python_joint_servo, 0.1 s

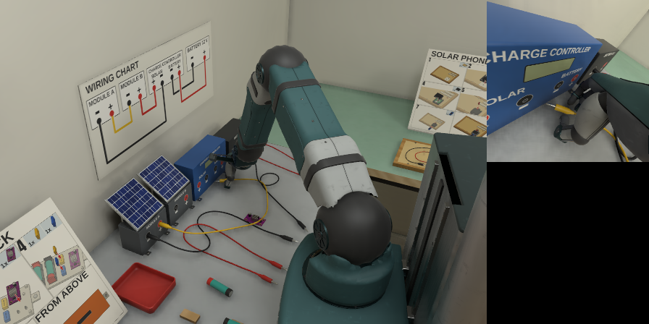R joints 60 60 91 -11 25, 408 -548 -1, 27 4 -96, 17 -98 0, 13, tips 17 27 106, 17 67 108, 7 44 74. Torso joints 686. Base. Camera 110 553 811, 18 -82 -54, -98 -22 0
arm.servo_j([1.047, 1.046, 1.592, -0.197, 0.441])
arm.gripper.move(0.013)
arm.move_thumb(0.017, 0.027, 0.106)
arm.move_index(0.017, 0.067, 0.108)
arm.move_middle(0.007, 0.044, 0.074)
torso.move(0.686)
base.move(0.000, 0.000, 0.000)

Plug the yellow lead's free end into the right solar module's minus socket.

arm.servo_j([1.049, 1.053, 1.588, -0.200, 0.441])
arm.gripper.move(0.014)
arm.move_thumb(0.017, 0.026, 0.107)
